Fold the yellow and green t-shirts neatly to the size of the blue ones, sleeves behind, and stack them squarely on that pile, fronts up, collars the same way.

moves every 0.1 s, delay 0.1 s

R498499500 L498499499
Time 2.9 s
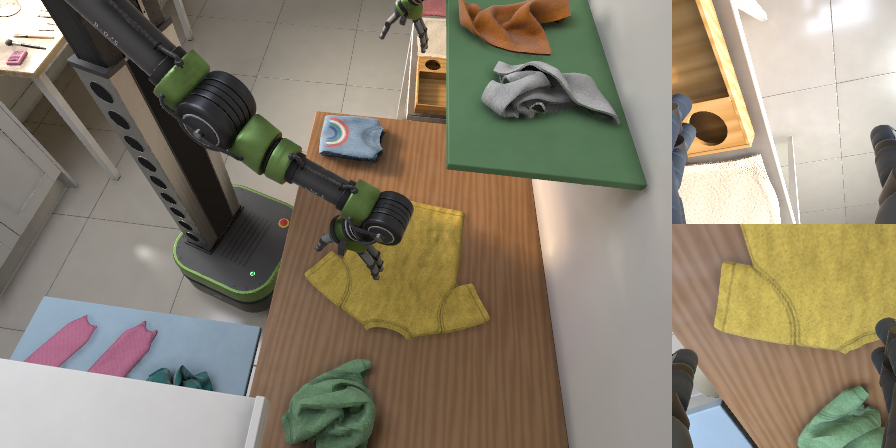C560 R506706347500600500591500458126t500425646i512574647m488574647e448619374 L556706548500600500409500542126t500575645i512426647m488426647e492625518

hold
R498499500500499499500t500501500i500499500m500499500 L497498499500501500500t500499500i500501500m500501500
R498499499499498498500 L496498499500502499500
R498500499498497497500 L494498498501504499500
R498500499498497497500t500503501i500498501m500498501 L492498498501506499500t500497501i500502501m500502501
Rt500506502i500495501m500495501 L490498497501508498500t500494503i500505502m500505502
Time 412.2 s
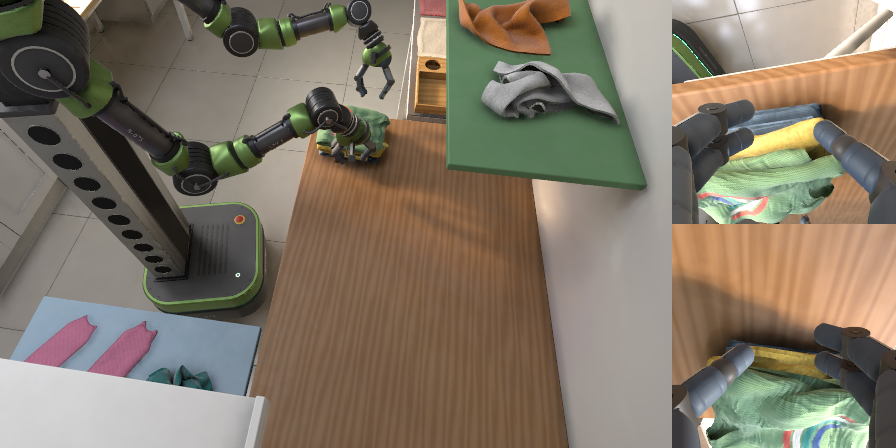C560 R511719435503598517400503498044t500469646i512530647m488530647e413689399 L529720502495594466592492463044t500531645i512470646m488470646e430673511

hold
R499502500 L499501499
R499504500 L499504499
R499508500 L499507499
R499512500500499500500 L499510499500499500500
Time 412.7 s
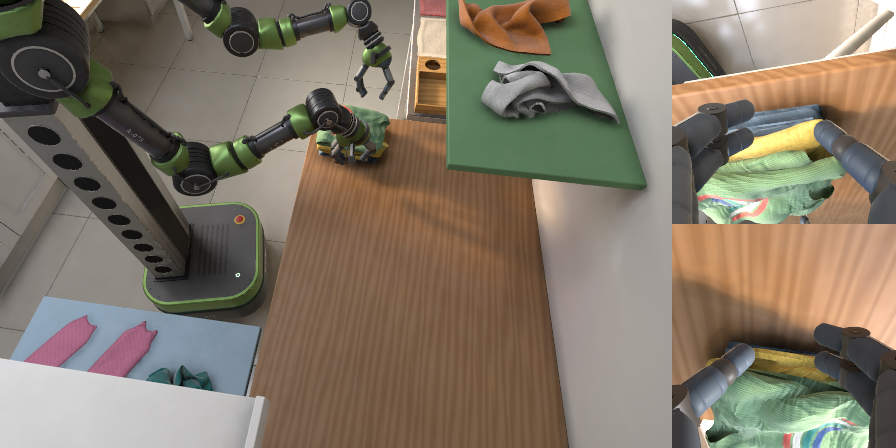C560 R511720435503598517400503498044t500469646i512530647m488530647e413689399 L529721502495594466592492463044t500531645i512470646m488470646e431673511

R499514500 L499511498
R499514501 L499512497
R499513501 L499512497
R499512502 L499511496
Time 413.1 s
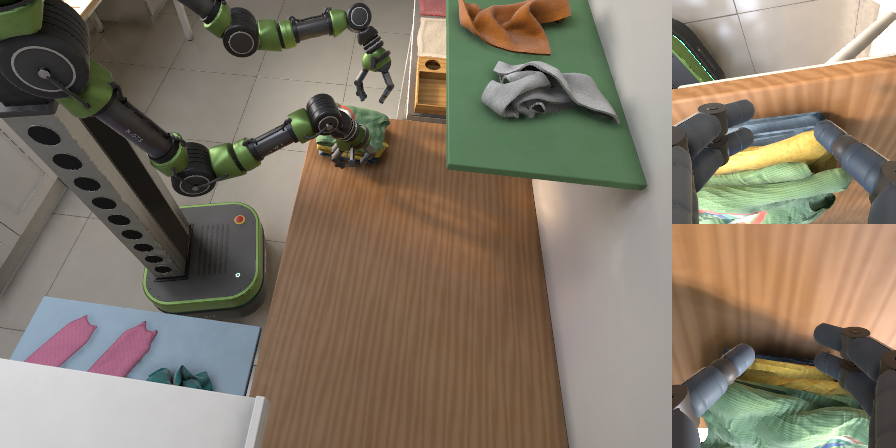C560 R511725435503598517400503497044t500469646i512530647m488530647e412689399 L529725501495594466593492464044t500531645i512470646m488470646e430673510

R500511504 L499509495
R500509507 L498508493
R500507508 L498506492
R500505507 L498505493
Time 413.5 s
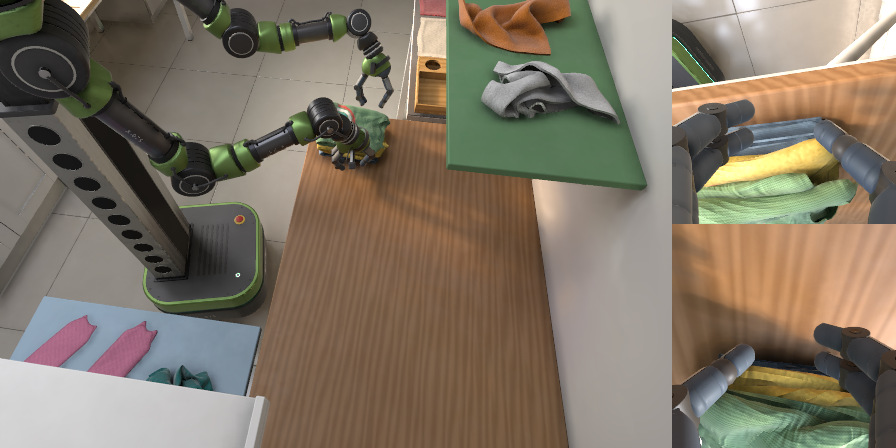C560 R512728437503598517400503497044t500469646i512530647m488530647e412689399 L529728500495594466593492464044t500531645i512470646m488470646e430673510

hold
hold
hold
L499499499
hold
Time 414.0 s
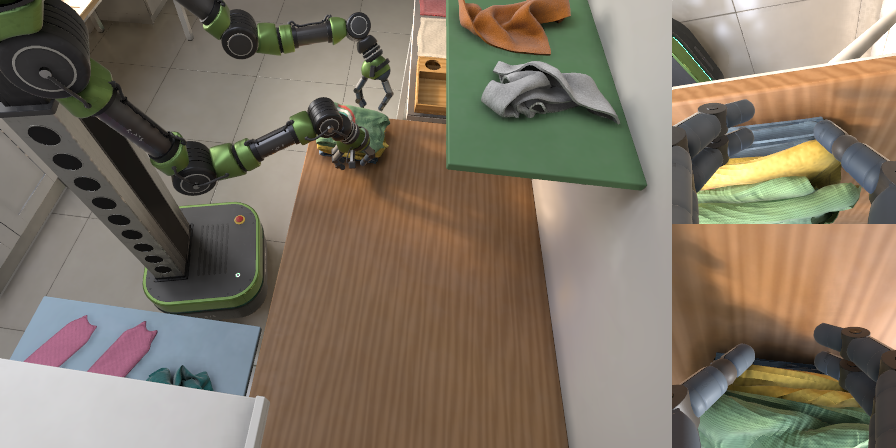C560 R512729438503598517400503497044t500469646i512530647m488530647e412689399 L529729498495594466593492464044t500531645i512470646m488470646e430674509

hold
R499499500 L499499499
R499499501 L499499498
R500499502 L498499497
R500499504 L498499495
R500499505 L498499493
R500499506 L498499492
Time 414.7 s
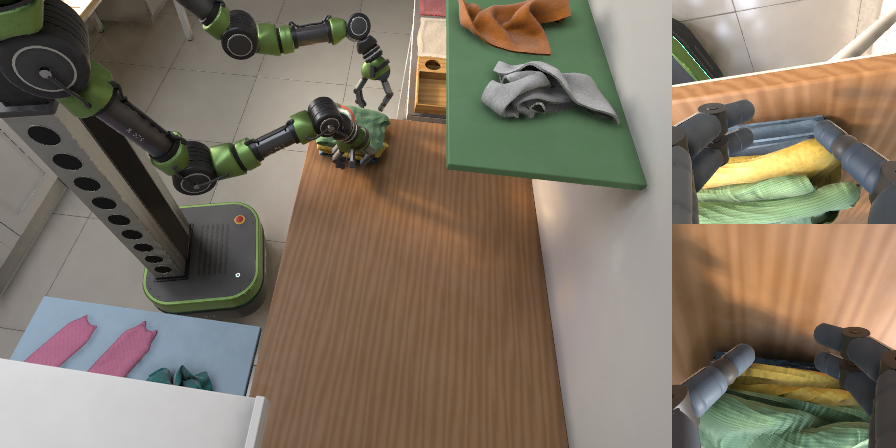C560 R512729439503598517400503497044t500469646i512530647m488530647e412689400 L529729498495594466593492464044t500531645i512470646m488470646e430674509

R500499506 L498499492
R500499506500501500500 L498499492
R500499506 L498498493
R500499506 L498498493
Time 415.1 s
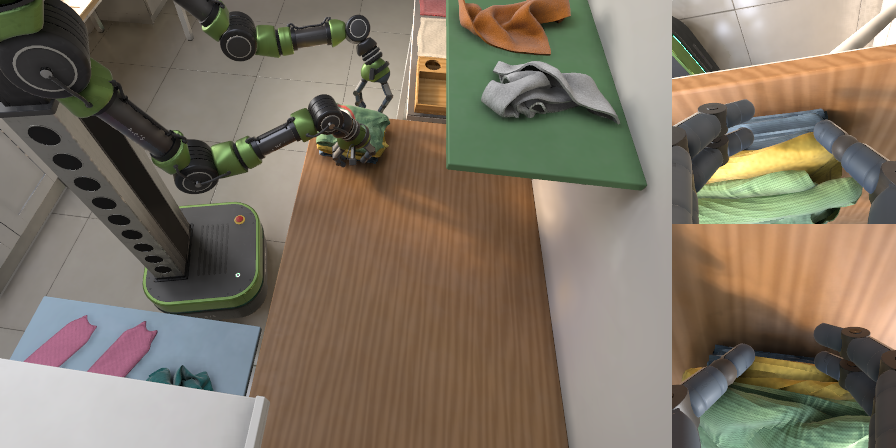C560 R512729441503598517400503497044t500469646i512530647m488530647e413688401 L529729495495594466593492464044t500531645i512470646m488470646e429675508

R500500506 L497499492
R500500507 L497499492
R500499506 L498499493
R500499505 L498499494
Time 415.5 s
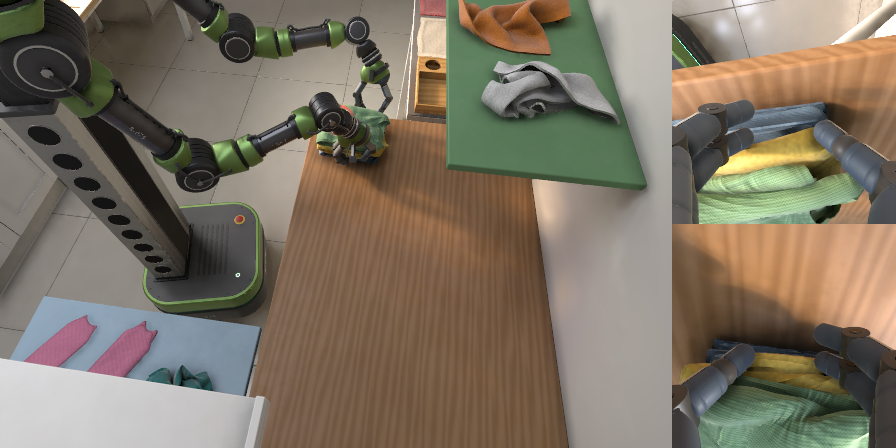C560 R513729443503598517400503498044t500469646i512530647m488530647e414688401 L528729493495594466593492464044t500531645i512470646m488470646e428675507

hold
hold
hold
L499499499
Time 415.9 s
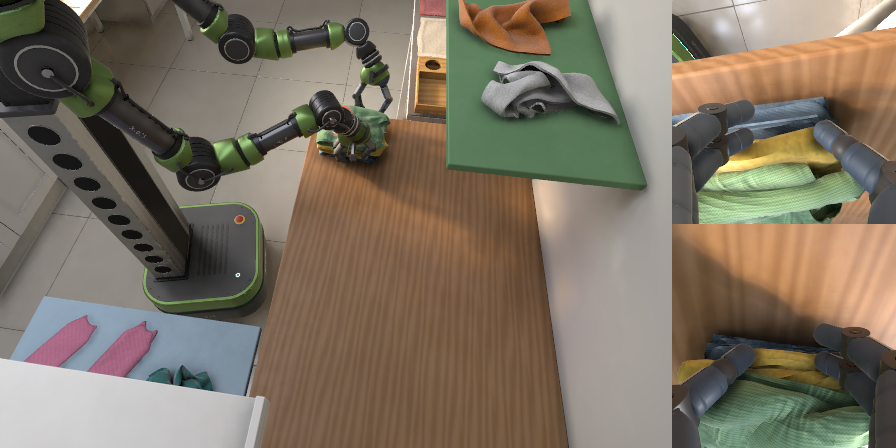C560 R513729444503598517400503498044t500469646i512530647m488530647e414688402 L528729491495594466593492464044t500531645i512470646m488470646e428675506

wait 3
Rt500499500
hold
R499499498 L499499501
R498499496 L499499503
R498499492 L500499507
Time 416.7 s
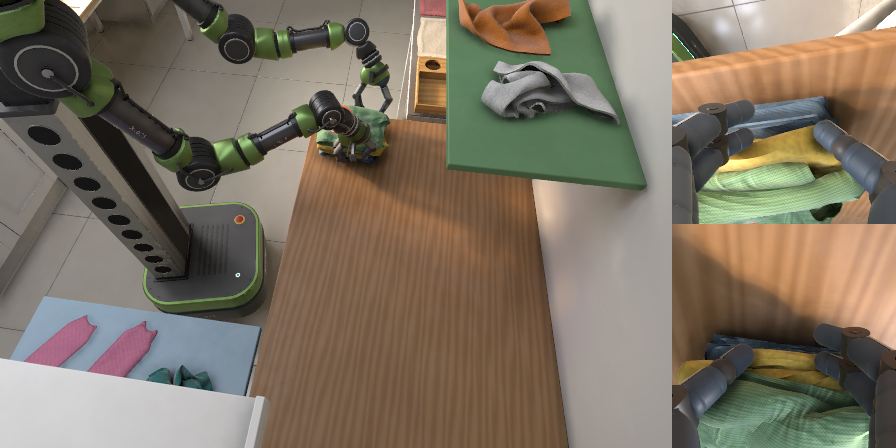C560 R513729444503598517400503498044t500469646i512530647m488530647e414688402 L528729491495594466593492464044t500531645i512470646m488470646e428675506

R497499489 L501499511
R497498486t500501500 L501498514500501500500
R497498485 L501497515
R497497486 L501497513
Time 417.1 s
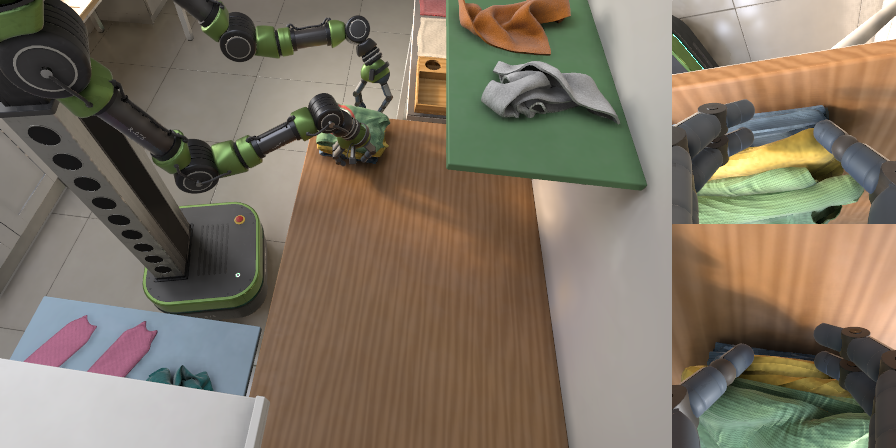C560 R512729441503598517400503498044t500469646i512530647m488530647e413688401 L528729495495594466593492463044t500531645i512470646m488470646e429675507

R497495488 L501496511
R498493491 L500494508
R498491492 L500492507
R498488493 L500489506
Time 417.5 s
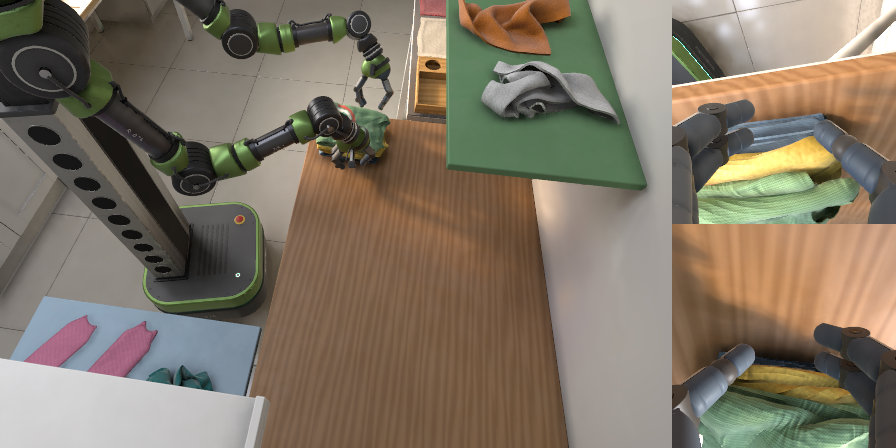C560 R512728437503598517400503498044t500469646i512530647m488530647e412689399 L529728499495594466593492463044t500531645i512470646m488470646e430674509

R498485494 L500486506
R498482495 L500483505
R499480495 L499481504
R499479496 L499479503
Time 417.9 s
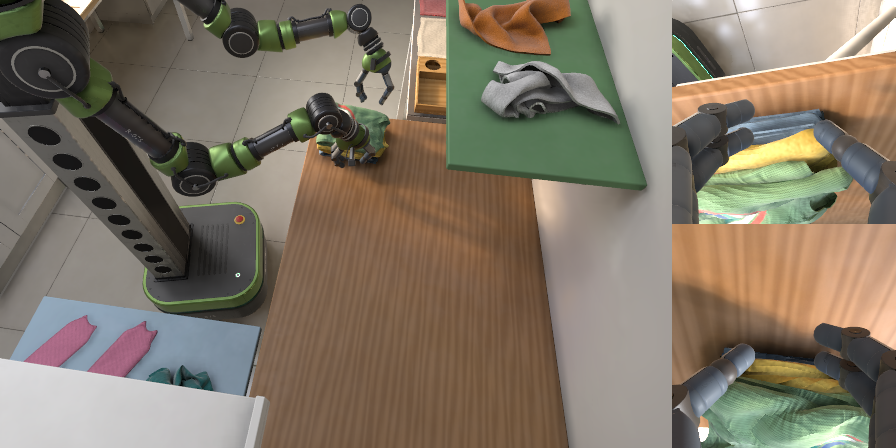C560 R511723435503598517400503498044t500469646i512530647m488530647e412689399 L529723500495594466592492463044t500531645i512470646m488470646e430673510

R499479497 L499479502
R499482499 L499482501
R499486499 L499487500
L499491500
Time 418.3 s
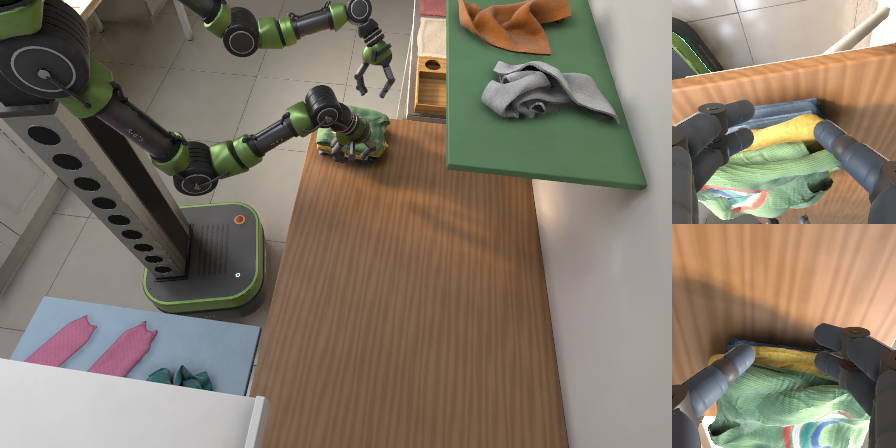C560 R511717434503598517400503498044t500469646i512530647m488530647e413688399 L529718501495594466593492463044t500531645i512470646m488470646e431673510

hold
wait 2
R499499500
hold
hold
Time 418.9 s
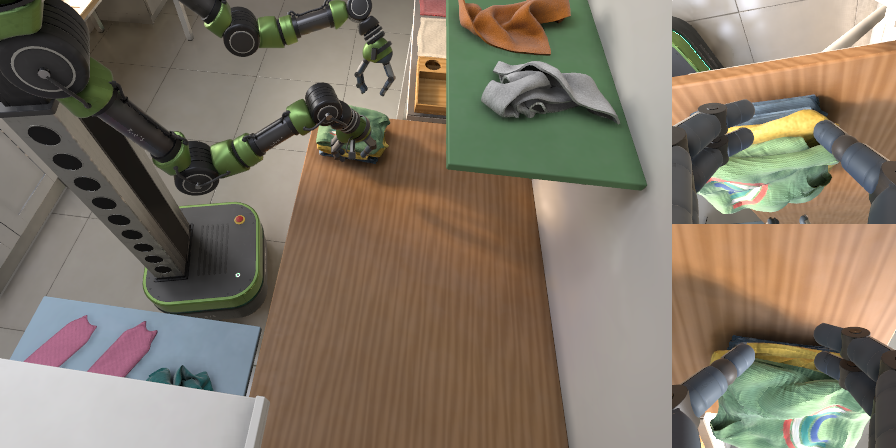C560 R511716434503598517400503498044t500469646i512530647m488530647e414688399 L529716501495594466593492463044t500531645i512470646m488470646e431673510

hold
hold
R499499500
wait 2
R499498500t500499500 L499498499i500499500
R498496500t500497500i500502500m500502500 L498496500500500499500t500502500i500497500m500497500
R497493500500501499500 L497493500
R496489500t500497500i500504500m500504500 L495490500501500498500t500504500i500496500m500496500
R495485499499502498500t500496500i500505500m500505500 L493486500502499497500t500504500i500496500m500496500
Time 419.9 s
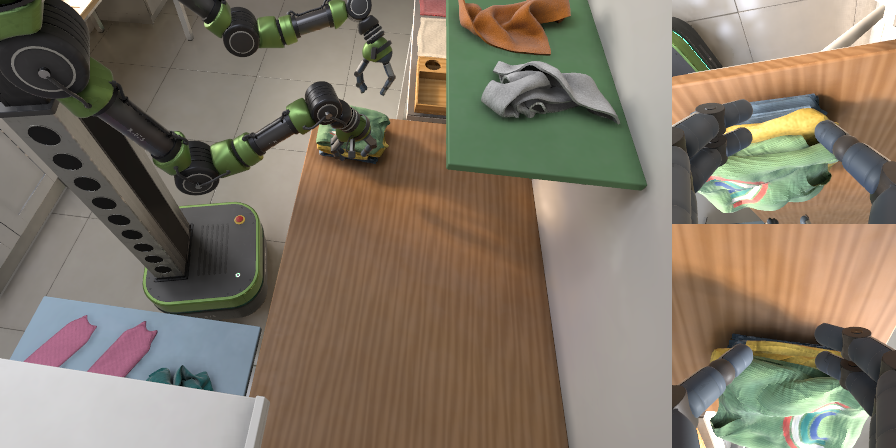C560 R511715435503598517400503498047t500467646i512531647m488531647e414688399 L529715501495594466592491463047t500532645i512468646m488468646e431673510

R494482499499503497500i500504500m500504500 L491482500502499496500t500504500i500496500m500496500
R492479499499503497500t500493500i500507500m500507500 L489479500503500496500t500506500i500494500m500494500
R491476499499504497500t500496500i500503500m500503500 L488476500503500495500t500504500i500496500m500496500
R490475498498504496500t500491500i500509500m500509500 L486476501503500495500t500508500i500492500m500492500
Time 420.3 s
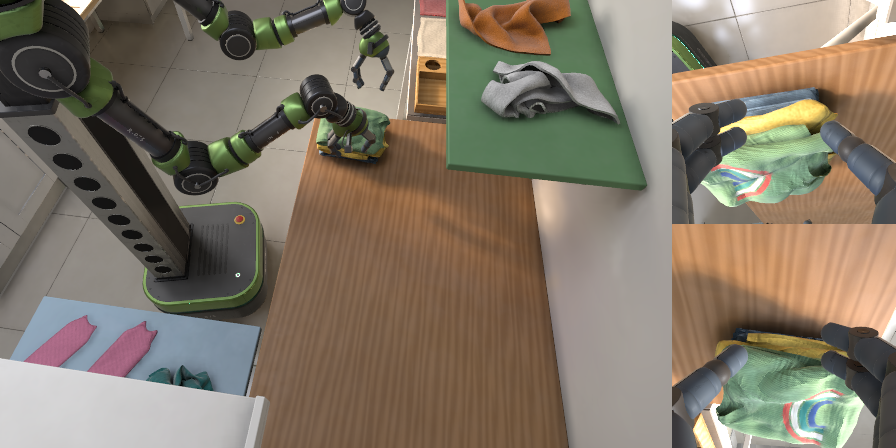C560 R510710435506598516400506500056t500463646i512536647m488536647e413689400 L527710502499595468592489463056t500537645i512464646m488464646e427676510

R489476498498504496500t500496500i500504500m500504500 L485476501503500495500t500504500i500496500m500496500
R487478498499503496500t500491500i500510500m500510500 L484477501503499496500t500509500i500491500m500491500
R487479498499503497500t500497500i500504500m500504500 L483479501502500496500t500503500i500496500m500496500
R485481497499503497500t500492500i500508500m500508500 L482481502502500496500t500508500i500492500m500492500
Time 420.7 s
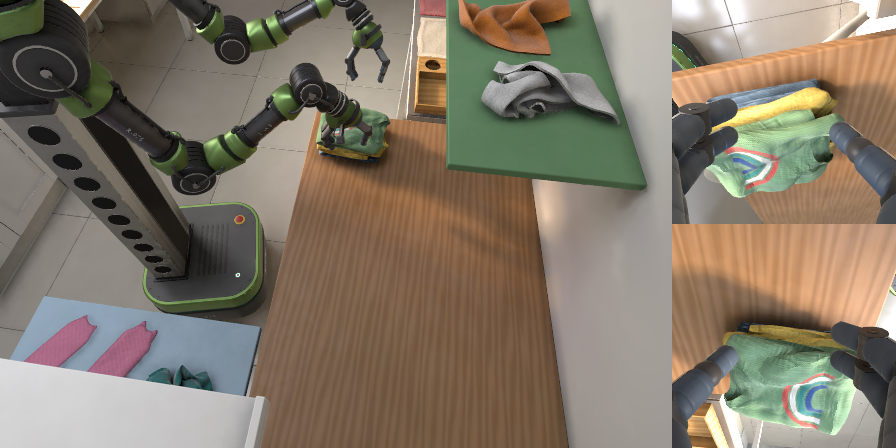C560 R507702434511598514401510505071t500455646i512543647m488543647e411689400 L523703502504596471592485463070t500544645i512457646m488457646e423679509

R485482497499503497500t500496500i500504500m500504500 L481482502502500496500t500503500i500497500m500497500
R483483497500503497500t500492500i500507500m500507500 L481482503502500496500t500508500i500493500m500493500
R483483497500503497500t500496500 L480483503502500496500t500503500i500496500m500496500
R481483497499503497500t500494500i500507500m500507500 L479483503502500496500t500507500i500493500m500493500
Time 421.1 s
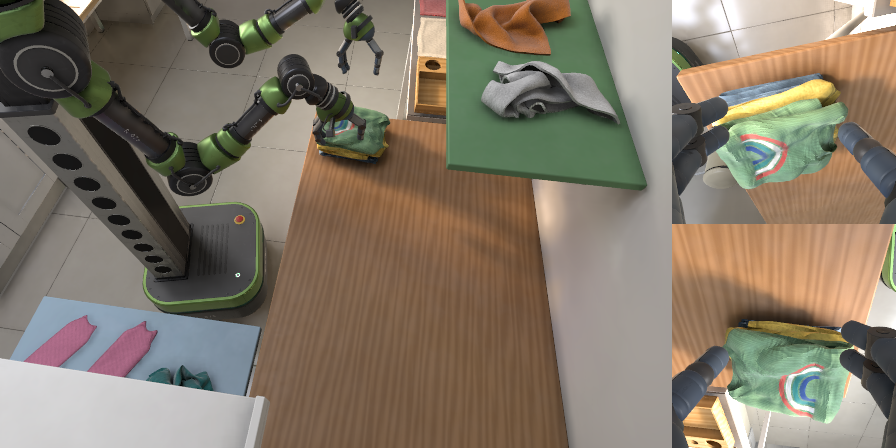C560 R502696433515598513401514508085t500448646i512550647m488550647e408690400 L517697503509596474591481463083t500551645i512451647m488451646e418681509

R480484496499503497500t500495500 L478484503502500496500t500503500i500496500m500496500
R479484496499503497500t500494500i500506500m500506500 L478484503502500496500t500507500i500493500m500493500
R478485496500502497500t500495500 L477485504502500496500t500504500i500496500m500496500
R477486495500502497500t500495499i500505499m500505499 L476485504502500496500t500506500i500494500m500494500
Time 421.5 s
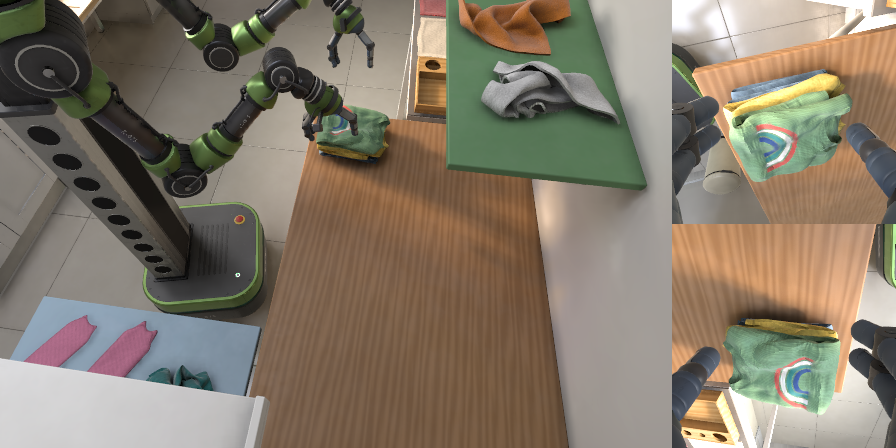C560 R496691432519598512402517511099t500442646i512557647m488557647e405691399 L511692504514596476590478463096t500557646i512444647m488444647e413684508

R476487495500502497500t500495499i500505499m500505499 L475485504501500496500
R475487495499502497500t500495500i500505500m500505500 L474486504501501496500t500506500i500494500m500494500
R474488495499502497500i500504500m500504500 L474487505501501497500
R473488494500502497500t500496500i500505500m500505500 L473488505502501497500t500506500i500494500m500494500
